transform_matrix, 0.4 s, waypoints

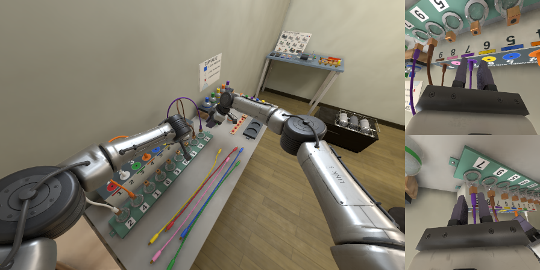R 723 -311 112, 24 47 -85, -92 40 -4, 23. L 658 -99 146, 52 1 -86, 6 100 5, 23. Base. Camera 232 -34 611, 62 -30 -73, -43 -90 0
right matrix: -0.320 -0.917 0.239 0.723 -0.789 0.397 0.468 -0.311 -0.524 -0.039 -0.851 0.112; gripper: 0.023
left matrix: -0.854 0.063 0.516 0.658 0.081 0.997 0.012 -0.099 -0.513 0.052 -0.857 0.146; gripper: 0.023
base: 0.000 0.000 0.000

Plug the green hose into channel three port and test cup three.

right matrix: -0.241 -0.950 0.199 0.699 -0.918 0.290 0.270 -0.321 -0.314 -0.117 -0.942 0.119
left matrix: -0.939 0.278 0.202 0.577 0.305 0.944 0.122 -0.141 -0.157 0.176 -0.972 0.153
